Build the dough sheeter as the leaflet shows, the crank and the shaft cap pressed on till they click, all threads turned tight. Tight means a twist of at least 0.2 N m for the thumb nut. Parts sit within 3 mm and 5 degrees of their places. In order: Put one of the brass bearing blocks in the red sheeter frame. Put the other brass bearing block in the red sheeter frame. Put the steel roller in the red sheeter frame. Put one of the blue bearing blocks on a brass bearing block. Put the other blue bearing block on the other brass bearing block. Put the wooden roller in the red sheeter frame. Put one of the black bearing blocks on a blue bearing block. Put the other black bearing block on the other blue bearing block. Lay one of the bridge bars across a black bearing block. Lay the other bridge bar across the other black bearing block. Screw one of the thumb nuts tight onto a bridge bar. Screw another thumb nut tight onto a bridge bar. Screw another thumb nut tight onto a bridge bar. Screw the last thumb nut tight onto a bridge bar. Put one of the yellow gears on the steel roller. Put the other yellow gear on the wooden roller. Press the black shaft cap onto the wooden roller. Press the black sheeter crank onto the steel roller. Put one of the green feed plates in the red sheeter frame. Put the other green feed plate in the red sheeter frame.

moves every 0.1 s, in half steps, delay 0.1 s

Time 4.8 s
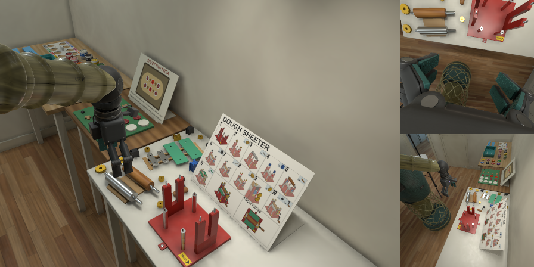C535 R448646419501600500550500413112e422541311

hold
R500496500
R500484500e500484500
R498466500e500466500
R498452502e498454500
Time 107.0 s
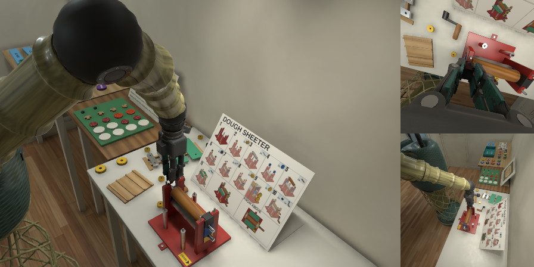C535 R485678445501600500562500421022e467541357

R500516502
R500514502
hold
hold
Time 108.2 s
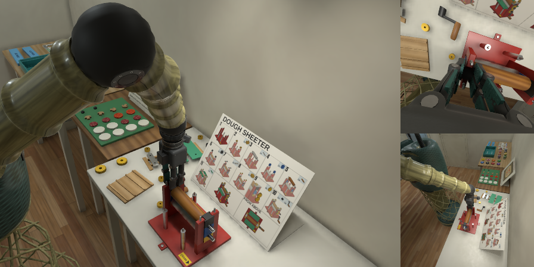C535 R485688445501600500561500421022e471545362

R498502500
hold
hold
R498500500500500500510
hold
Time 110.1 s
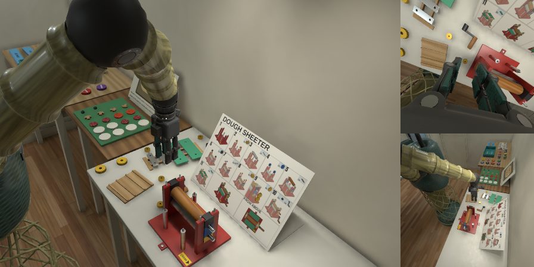C535 R478675465501600500576499435038e468541370

R465548590502434500504e536554582
R465554590502434500500e534558584
R465556588502434500503e530562582
R465556586502432500500e526566581
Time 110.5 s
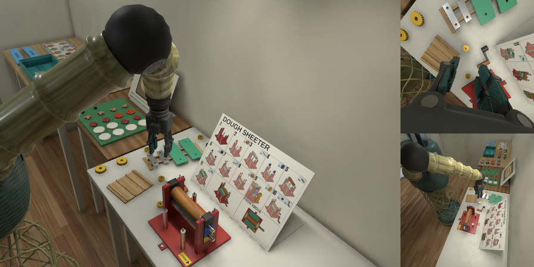C535 R470685484500600499597500477046e475551388

R467556586502432500504e522568579
R467558586502434500500e516568581
R468562584502438500500e512570583
R470566581502446500503e508570579
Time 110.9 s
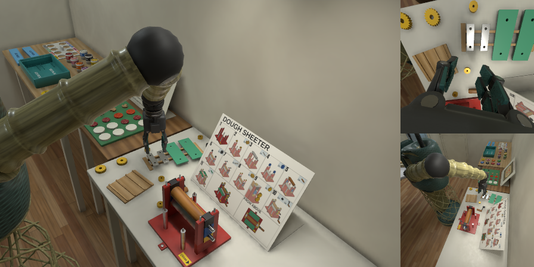C535 R463697503500600499597500526051e479566406

R474570567502460500500e502568574
R481574551502480500500e499558562
R488564531e498544546
R495544512e501528524
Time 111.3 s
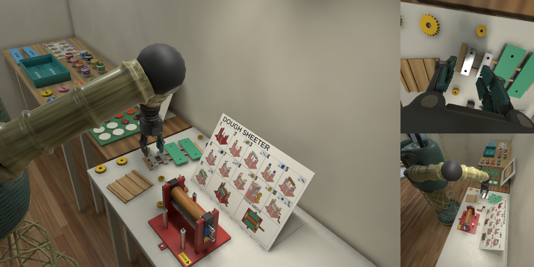C535 R458712516499600499588501548054e480580422

R500524500
R500510498
hold
R500500500
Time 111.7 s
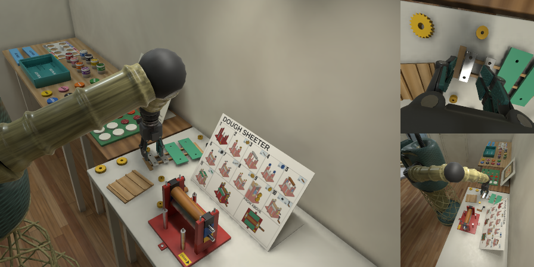C535 R458717516500600500588500548054e480584425

hold
hold
hold
R500514500500498500479
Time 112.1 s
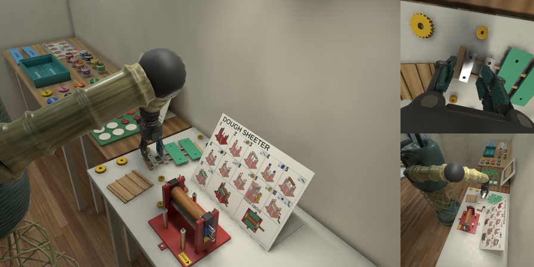C535 R458717516500600500588500548054e480584425

R500528500
R500532500
R498524500
R498514500
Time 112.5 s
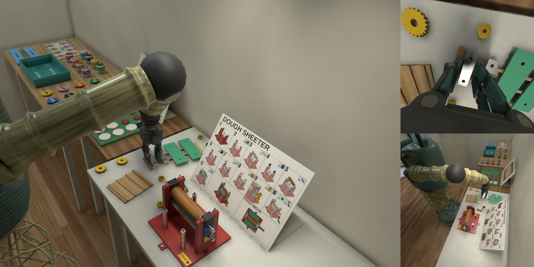C535 R458722516500600500587500549033e480587427

hold
hold
R500500500500500500477
hold
